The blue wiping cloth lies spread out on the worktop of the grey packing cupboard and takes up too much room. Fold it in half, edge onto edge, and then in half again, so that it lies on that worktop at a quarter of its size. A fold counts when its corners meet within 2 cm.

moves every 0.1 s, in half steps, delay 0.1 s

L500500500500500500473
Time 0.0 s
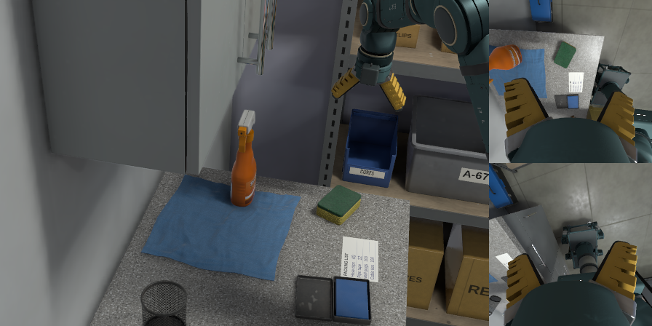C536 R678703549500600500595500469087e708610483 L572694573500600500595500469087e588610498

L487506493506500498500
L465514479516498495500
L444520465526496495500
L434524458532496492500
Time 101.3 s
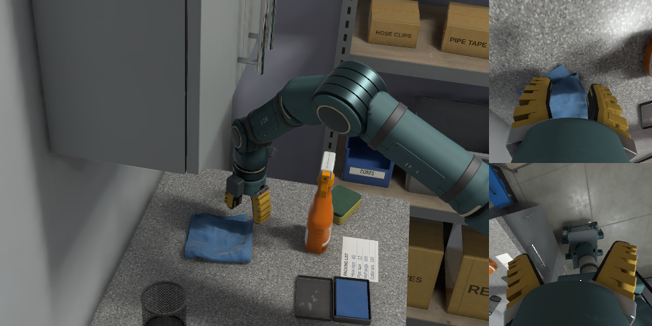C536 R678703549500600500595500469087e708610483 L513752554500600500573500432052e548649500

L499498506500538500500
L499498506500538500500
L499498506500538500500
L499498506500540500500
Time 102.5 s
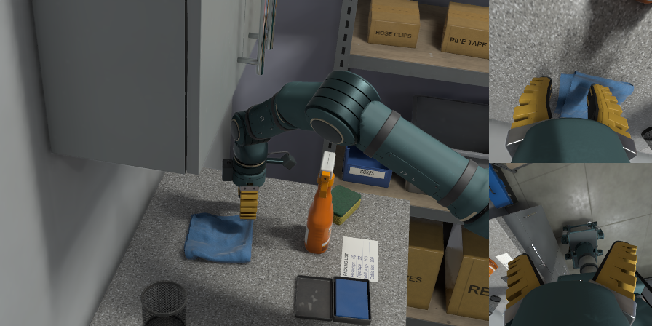C536 R678703549500600500595500469087e708610483 L513751557500600500504500400052e546652497

L500500500
hold
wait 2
L503510500500490500483
L507518502500480500500
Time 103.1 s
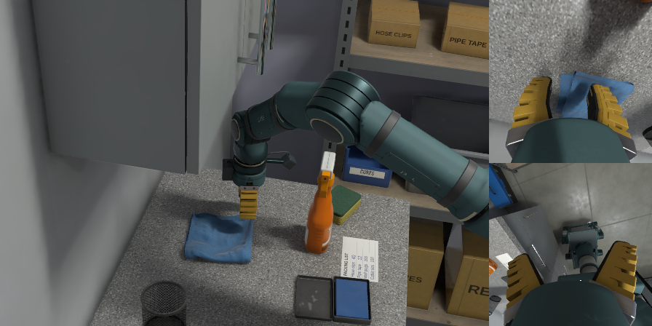C536 R678703549500600500595500469087e708610483 L513751557500600500504500400052e546652497

L512524503500476500500
L512524503500478500500
L510524503500486500500
L507524499
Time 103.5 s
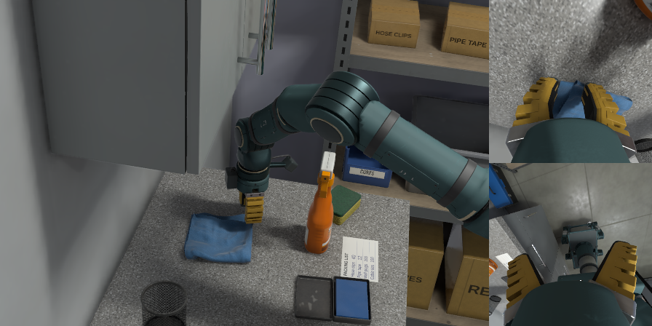C536 R678703549500600500595500469087e708610483 L515756558500600500520500402037e546654499

L506524501
L506524501
L504518499
L500514497
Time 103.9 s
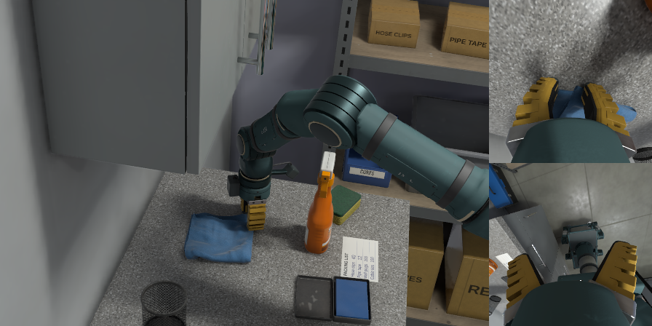C536 R678703549500600500595500469087e708610483 L516761558500600500521500402037e546656501

hold
hold
L500504500502500499497
hold
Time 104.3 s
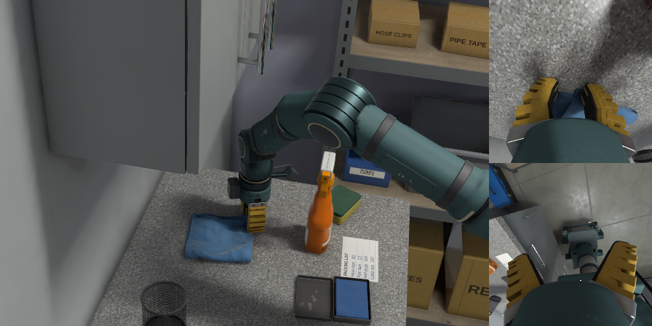C536 R678703549500600500595500469087e708610483 L516761558500600500521500402037e545657501

hold
L500502500500500500500
hold
hold
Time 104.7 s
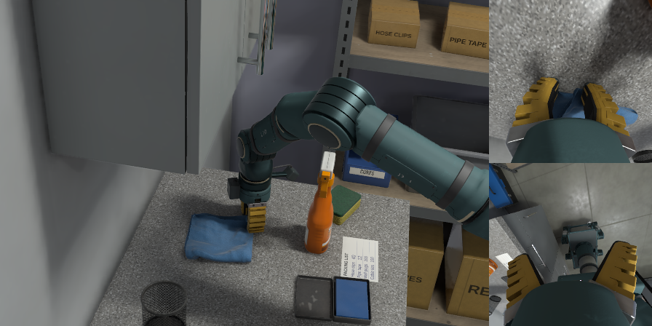C536 R678703549500600500595500469087e708610483 L516761558500600500521500402036e545657501

hold
L500504500500500500490
L498504501500500500490
L499502506500500500490
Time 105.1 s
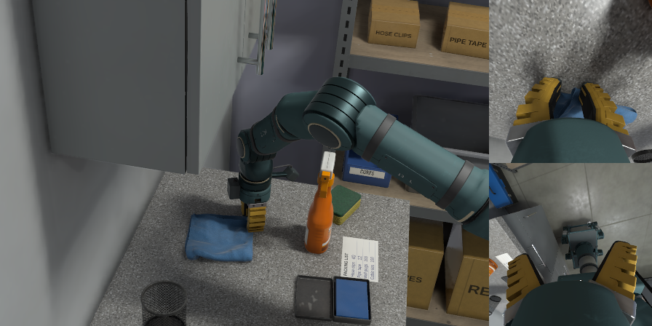C536 R678703549500600500595500469087e708610483 L516761558500600500521500402029e545657501

L498502507502500499490
L499502508502500499492
L498502507500500500490
L499502508
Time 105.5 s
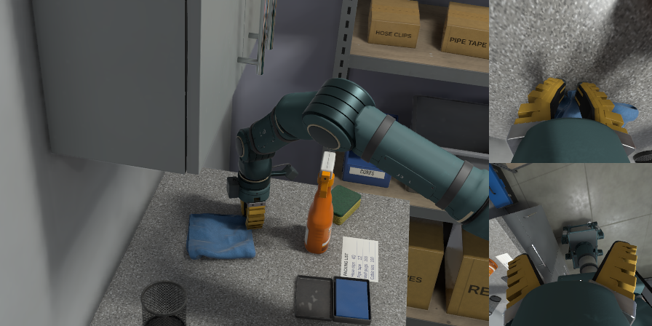C536 R678703549500600500595500469087e708610483 L516762559500600500521500402015e545658502

L498502507
L499502506
L498502504
hold
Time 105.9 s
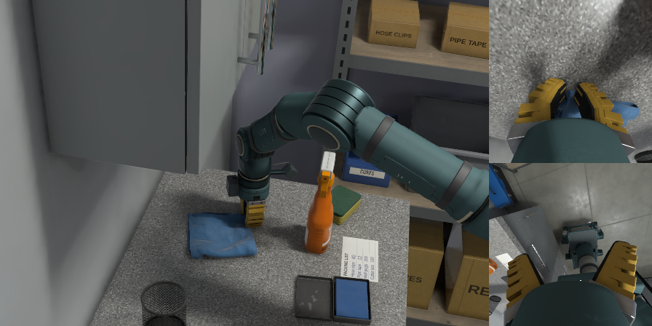C536 R678703549500600500595500469087e708610483 L516762560500600500521500402014e545659503

hold
hold
L500490503e497498492
L500478503
L496464501
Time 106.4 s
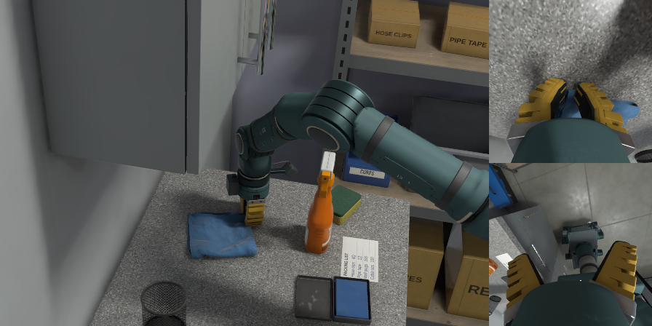C536 R678703549500600500595500469087e708610483 L516760561500600500521500402014e545659502

L489456499500500500526
L475456497
L461462495
L450470491
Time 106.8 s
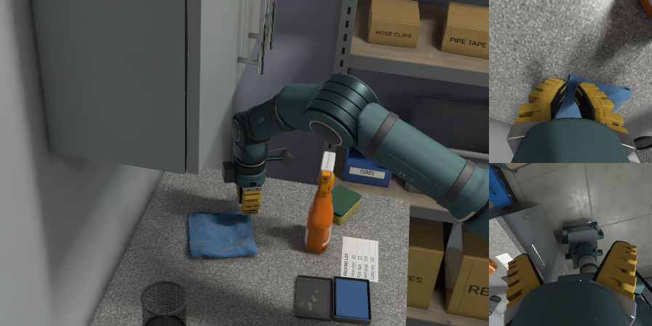C536 R678703549500600500595500469087e708610483 L512752560500600500521500402023e546655500

L447474491
L449476490
L457480494
L464484493
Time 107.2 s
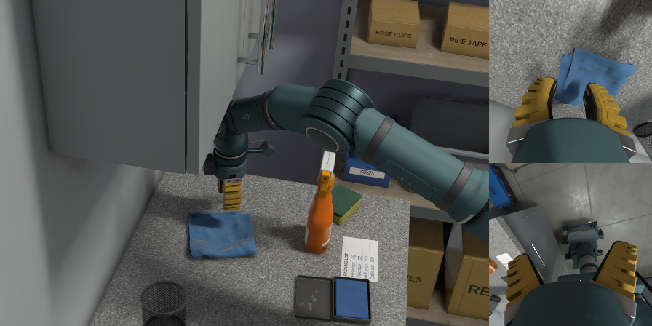C536 R678703549500600500595500469087e708610483 L502746559500600500521500402042e544657498

L473490495
L485494497
hold
hold
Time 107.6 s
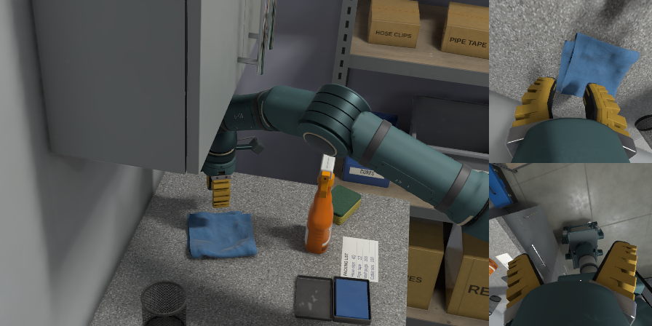C536 R678703549500600500595500469087e708610483 L497744558500600500521500402042e543658498

hold
L505504516500512500488
L512508531500526500500
L515510542500534500500
L515510542500536500500
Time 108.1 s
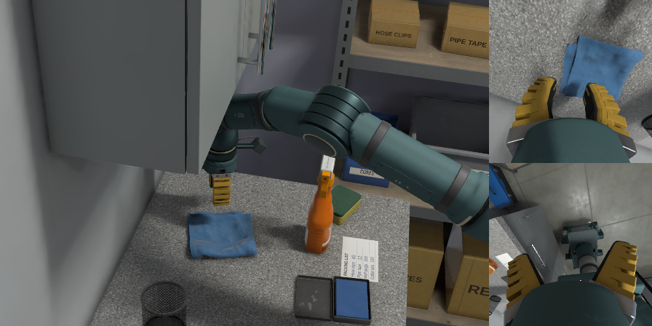C536 R678703549500600500595500469087e708610483 L498745561500600500512500401042e544660500

L515510542500536500500
L516510543501536502500
L515512544501536502500
L514516543500536500500
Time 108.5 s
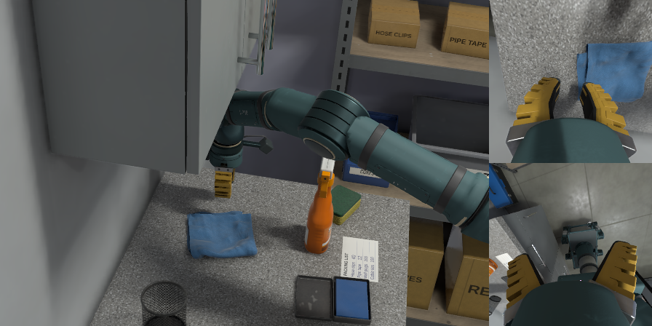C536 R678703549500600500595500469087e708610483 L501747569500600500486500401033e545665505

L514522540500536500500
L514526537500536500500
L513530533500536500500
L510532528500534500500
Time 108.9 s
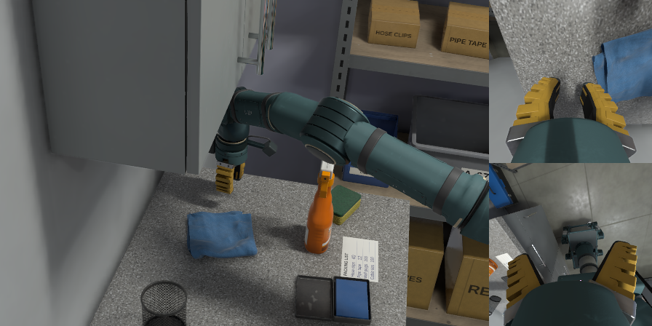C536 R678703549500600500595500469087e708610483 L504751578500600500461500408033e547673511

L507534522500526500500
L505530516500518500500
L502518509
L500506503501504502500
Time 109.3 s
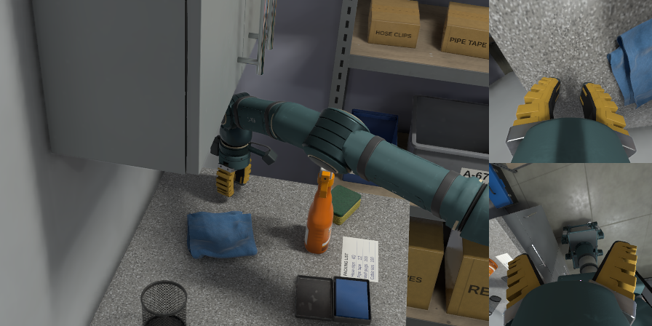C536 R678703549500600500595500469087e708610483 L506758583500600499444500417033e549681516

hold
L499500498
hold
hold
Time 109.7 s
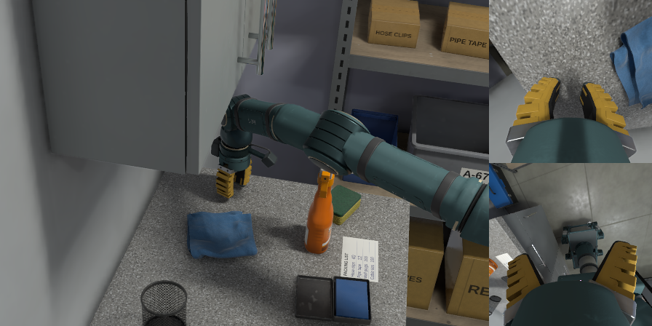C536 R678703549500600500595500469087e708610483 L506759583500600500442500418033e549681516

hold
L502490496500484500492
L504478492500470500500
L504470489500464500500
L504470489502462499500
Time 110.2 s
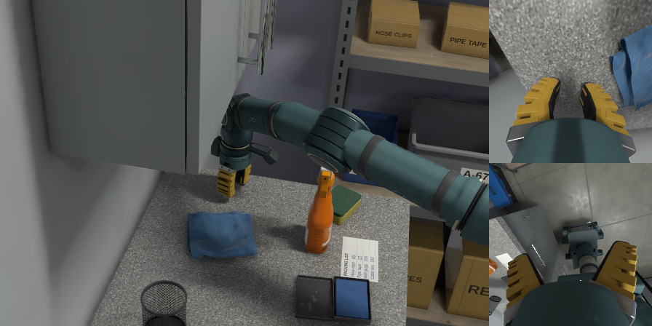C536 R678703549500600500595500469087e708610483 L506757582499600500451500413028e549679515

L506476485500462500500e491470482
L505480481499462498500e493470478
L507486477499464498500
L507490474500464500500
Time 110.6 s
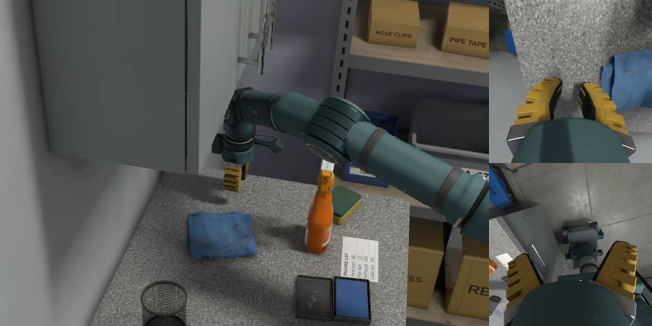C536 R678703549500600500595500469087e708610483 L507752579500600500476500403027e547672512

L510496471500464500500
L508500471500464500500
L508502471500462500500
L508502471500462500500
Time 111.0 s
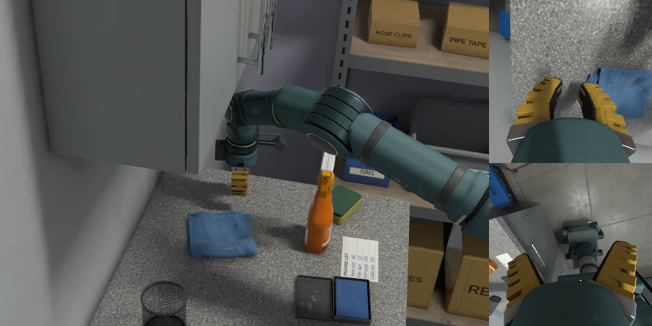C536 R678703549500600500595500469087e708610483 L509751574500600500502500400027e546665508

L508502471500464500500
L510502471500464500500
L510502471499464498500
L509502473499464498500
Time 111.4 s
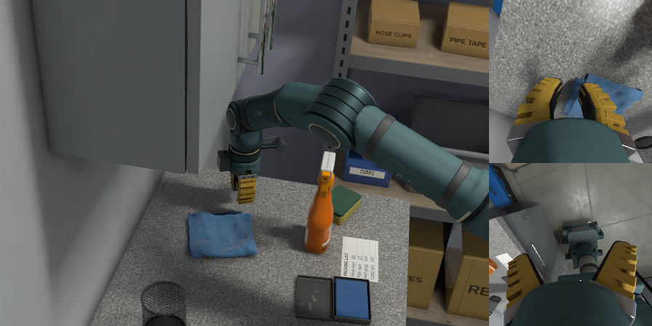C536 R678703549500600500595500469087e708610483 L511751568500600500529500404027e547659505

L508510471500468500500
L509518473500476500500
L508528481500486500500
L505536491
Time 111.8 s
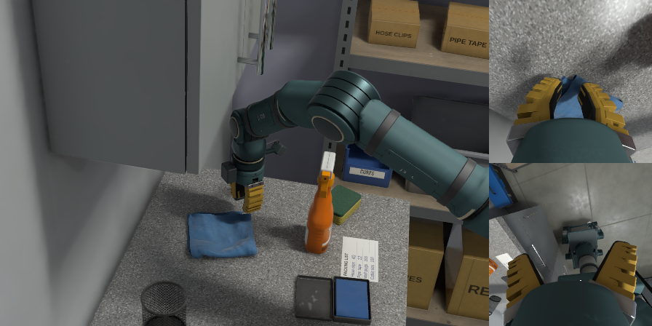C536 R678703549500600500595500469087e708610483 L512753562500600500550500413027e547655502

L503536498
L502530499
L500520500
L500514500
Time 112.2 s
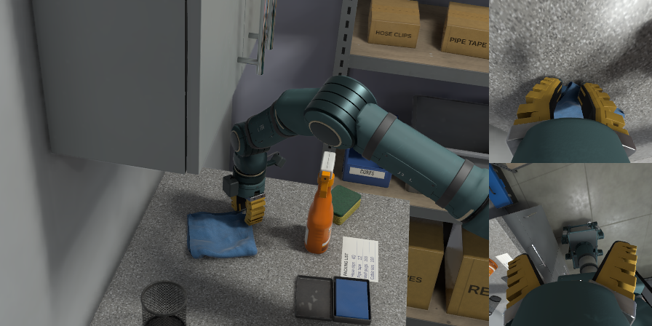C536 R678703549500600500595500469087e708610483 L513760560500600500552500414027e546658503

L498508501500500500497
hold
hold
hold
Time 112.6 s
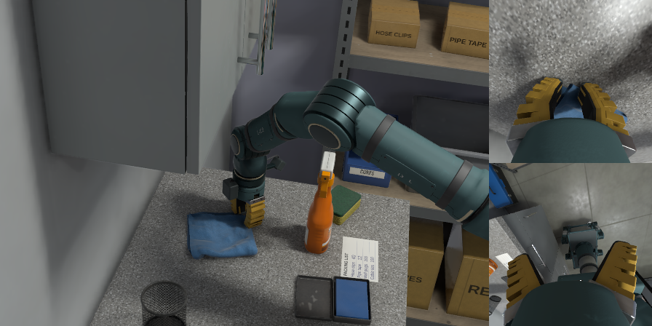C536 R678703549500600500595500469087e708610483 L513761561500600500552500414026e546659504

hold
hold
hold
L501504502500500500492
L501504502500498500490
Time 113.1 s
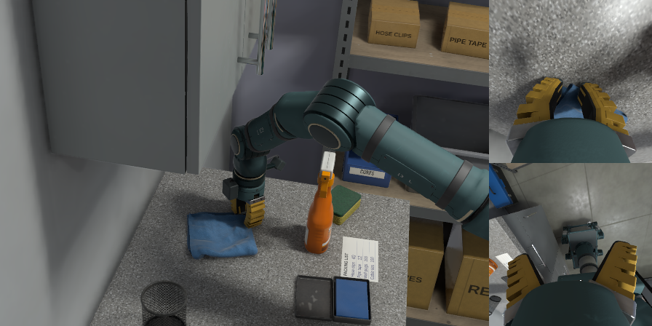C536 R678703549500600500595500469087e708610483 L513761561500600500552500414026e546659504

L500504503500494500500
L499502506502492499490
L498502507500490497490
L498502507499490498500
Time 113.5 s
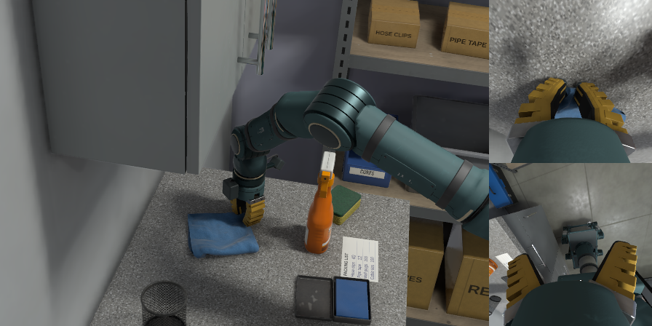C536 R678703549500600500595500469087e708610483 L513761561500600500555500416011e546660504

L499502506500492500500
L501502504500494500500
L500502503500496500500
hold
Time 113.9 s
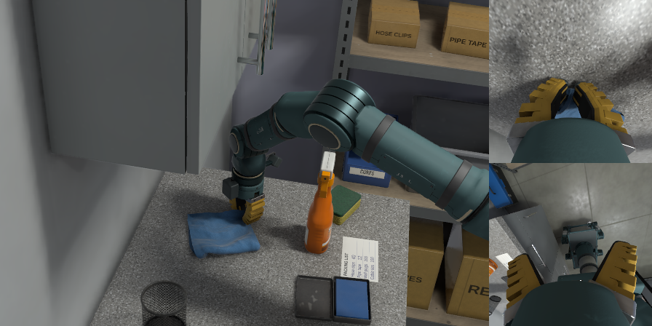C536 R678703549500600500595500469087e708610483 L513762562500600500559500420011e546660505

hold
hold
L500496500
L501490502
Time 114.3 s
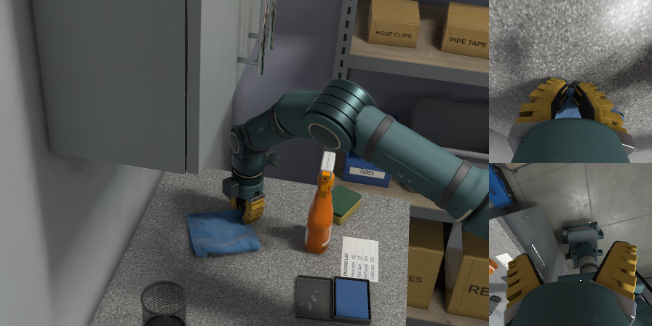C536 R678703549500600500595500469087e708610483 L513762563500600500560500420011e546661505

L502482503
L505476503
L504470505
L502468503
